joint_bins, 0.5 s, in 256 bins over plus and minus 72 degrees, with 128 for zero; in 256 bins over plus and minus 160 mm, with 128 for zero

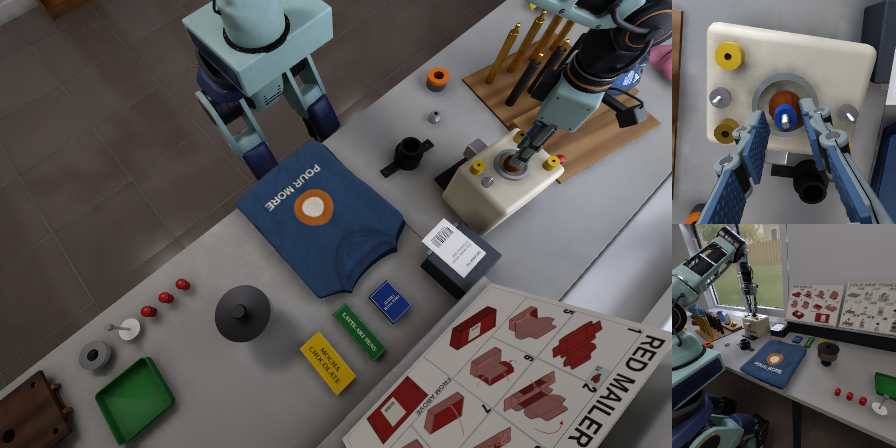R joints 7 56 49 69 -42 71 -155, 620 190 205, 1 -1 -100, 27 -96 1, 33. Torso joints 355. Base. Camera 651 -308 759, -29 22 -93, 68 73 -4

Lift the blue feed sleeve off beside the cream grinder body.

128 128 128 128 128 128 128 29 128 128 128 128
